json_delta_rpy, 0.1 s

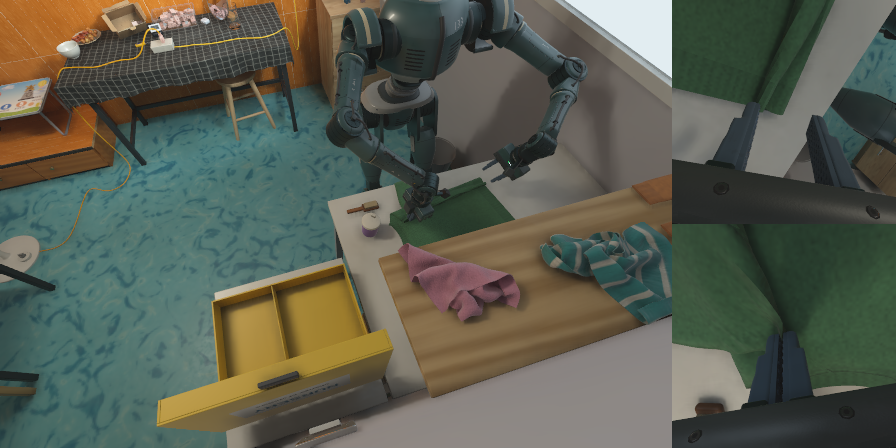R 459 -139 788, -8 -2 -100, 98 16 -9, 2. L 406 180 853, -32 -20 -93, -88 -30 37, 42. Base. Camera 942 -533 1730, -49 12 -86, 28 96 -3

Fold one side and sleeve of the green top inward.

{"right": {"position": {"x": -0.1, "y": -0.1, "z": -1.4}, "rotation": {"roll": 0.4, "pitch": -0.7, "yaw": 0.0}, "grip": 0.00}, "left": {"position": {"x": -6.9, "y": -3.3, "z": 6.2}, "rotation": {"roll": -0.5, "pitch": -1.7, "yaw": 2.4}, "grip": 0.42}}
